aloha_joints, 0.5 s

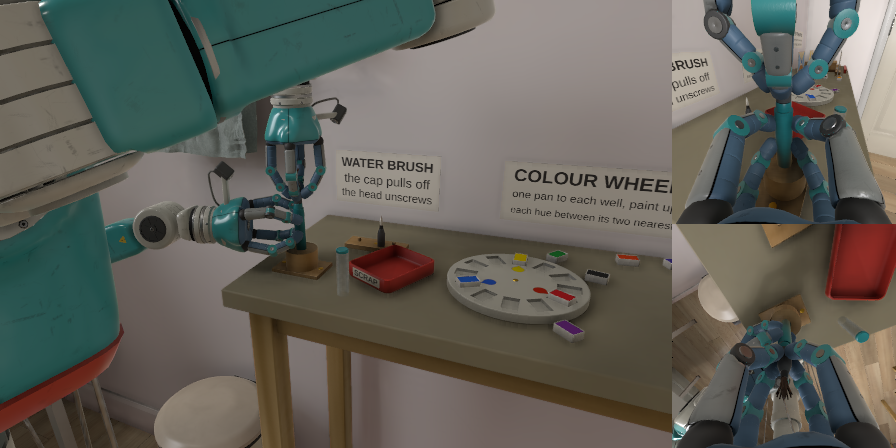R joints 100 47 -86 98 104 -82 -139, 460 -133 989, 0 -1 -100, -89 -46 1, 8, tips 0 -10 122, 10 0 123, 0 12 123, -11 0 123. L joints 28 7 -44 98 -147 20 -54, 456 -130 934, 50 -87 -1, -61 -36 71, 20, tips 0 17 123, 17 0 122, 0 -17 122, -17 0 122. Torso joints 423. Base. Camera -84 -558 1187, 78 51 -35, 54 -84 -3
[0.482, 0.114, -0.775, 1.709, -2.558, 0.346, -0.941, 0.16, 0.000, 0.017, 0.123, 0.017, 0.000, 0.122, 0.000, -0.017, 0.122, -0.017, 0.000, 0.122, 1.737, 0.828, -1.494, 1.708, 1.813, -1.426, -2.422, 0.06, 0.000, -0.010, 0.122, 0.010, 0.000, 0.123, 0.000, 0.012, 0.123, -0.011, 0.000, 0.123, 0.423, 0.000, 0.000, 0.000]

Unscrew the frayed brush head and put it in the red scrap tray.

[0.482, 0.114, -0.776, 1.708, -2.558, 0.345, -0.942, 0.04, 0.000, -0.002, 0.112, -0.009, 0.002, 0.107, 0.002, 0.008, 0.107, 0.008, 0.002, 0.106, 1.715, 0.832, -1.465, 1.714, 1.796, -1.436, -2.708, 0.00, 0.000, 0.000, 0.116, -0.007, 0.002, 0.112, -0.001, -0.007, 0.111, 0.008, 0.002, 0.111, 0.424, 0.000, 0.000, 0.000]
